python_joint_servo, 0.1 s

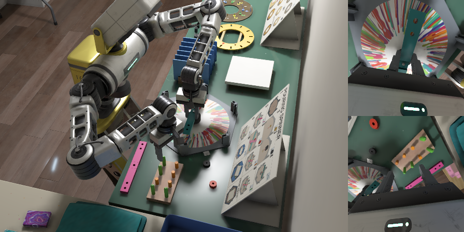R joints 95 61 -83 124 -81 98 -94, 353 -226 154, -1 0 -100, -38 -93 0, 68. L joints 111 20 -115 119 100 -67 10, 330 45 71, 0 2 -100, -99 -14 0, 28. Torso joints 349. Base. Camera 789 -1035 1227, -32 64 -70, 91 40 -5
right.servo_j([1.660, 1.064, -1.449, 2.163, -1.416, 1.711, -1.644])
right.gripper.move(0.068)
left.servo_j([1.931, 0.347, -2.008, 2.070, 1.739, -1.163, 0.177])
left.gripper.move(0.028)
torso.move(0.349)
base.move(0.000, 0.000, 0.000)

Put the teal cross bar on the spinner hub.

left.servo_j([1.928, 0.342, -2.011, 2.069, 1.735, -1.159, 0.190])
left.gripper.move(0.018)
